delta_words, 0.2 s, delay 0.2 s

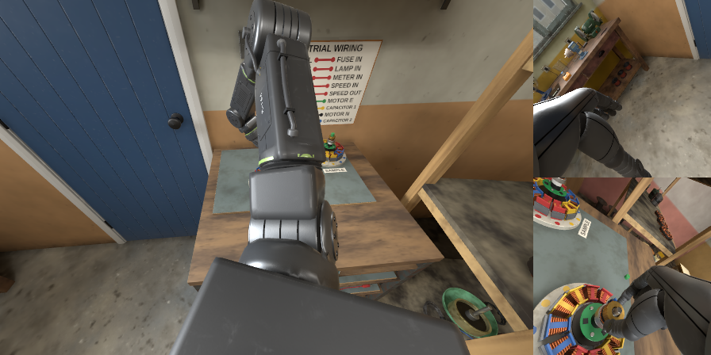R 15 429 541, 1 100 -1, 94 -1 -34, 15, tips 15 20 105, 13 57 105, 5 37 53, -8 36 47, -18 35 43. L -504 338 -221, 0 100 0, 97 0 -26, 81, tips 13 10 103, 18 -89 104, 3 -90 105, -11 -90 102, -24 -88 86. Base. Head -75 43. Camera 1405, 0 68 73, 100 0 0

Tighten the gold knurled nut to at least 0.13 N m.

R right 1 ccw 35 open 6t499495500i500504500m500500501r500500501l500500501 L near 1 tipaway 0 B500500500 E500500
